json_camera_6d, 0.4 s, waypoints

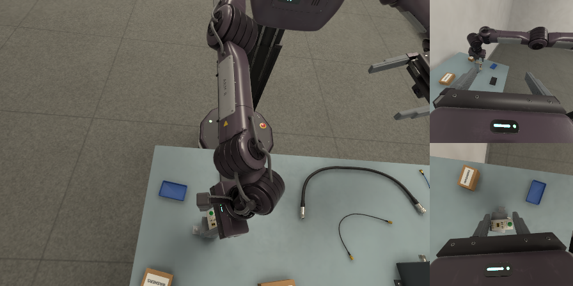R -18 191 555, -50 50 71, -21 -86 47, 49. L 365 -111 472, -97 22 10, -17 -90 39, 110. Camera 1542, 10 -49 -86
{"right": {"position": [-0.018, 0.191, 0.555], "rotation": [-0.843, -0.087, -0.531, -0.205, -0.860, 0.467], "gripper": 0.049}, "left": {"position": [0.365, -0.111, 0.472], "rotation": [-0.174, -0.362, -0.916, -0.171, -0.905, 0.390], "gripper": 0.110}}

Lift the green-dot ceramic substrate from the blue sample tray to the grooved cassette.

{"right": {"position": [-0.022, 0.195, 0.560], "rotation": [-0.883, -0.037, -0.467, -0.213, -0.857, 0.469], "gripper": 0.047}, "left": {"position": [0.365, -0.111, 0.472], "rotation": [-0.175, -0.363, -0.915, -0.171, -0.904, 0.391], "gripper": 0.110}}
